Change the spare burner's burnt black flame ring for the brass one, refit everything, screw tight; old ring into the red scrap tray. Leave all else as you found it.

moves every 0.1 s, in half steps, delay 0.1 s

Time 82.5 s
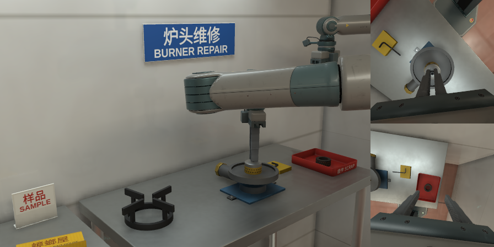C514 R637571636500600500579500561084e722502632 L557612564500600499492499400012e514540492

L500500500502652501500
L500500500502652501500
L500500500501652498500
L500500500501652498500e501490503
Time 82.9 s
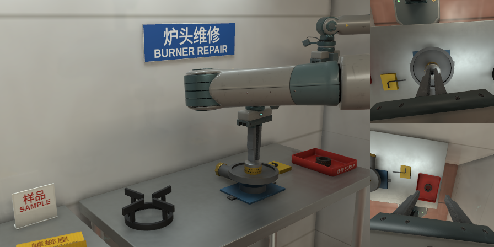C514 R637571636500600500579500561084e722502632 L557612564500600499421499439012e514538492

L499500502501652498500
L501500503503652499500
L502500501503650499500
L502500501503650499500
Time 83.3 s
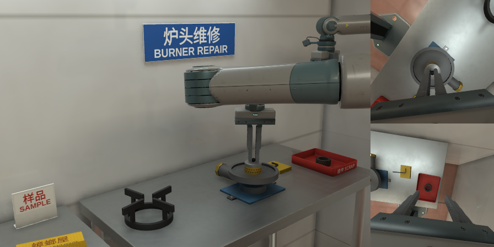C514 R637570636500600500579500561084e722502632 L557612564500600499402500518012e514537492

L502500501501652498500e501490503
L502500501500652500500
L502500501500652500500
L502500501501652498500
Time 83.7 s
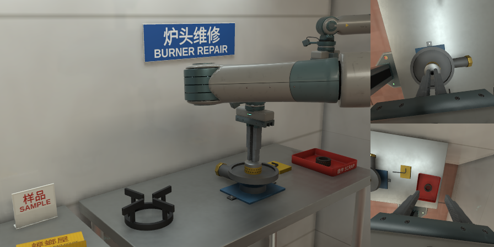C514 R636570636500600500579500561084e722502632 L557612564500600500447500585012e513535492

L503500499501652498500
L503500499501652498500e501494503
L503500499500652500500
L503500499500650500500
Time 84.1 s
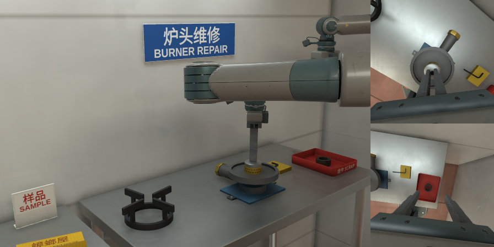C514 R637571636500600500579500561084e722502632 L557612565500600500537500593012e513534492

L503500499500650500500
L503500499500652500500e501490506
L503500499500652500500
L503500499500652500500
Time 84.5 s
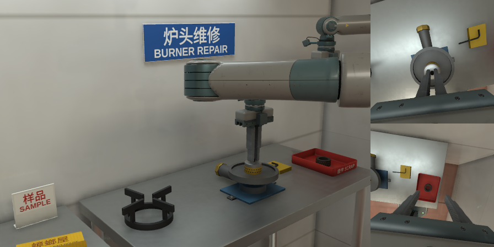C514 R637571636500600500579500561084e722502632 L557612565500600500589500545012e513533492

L501500498500644500500
L501500498500604500500
L501500498500560500500
hold
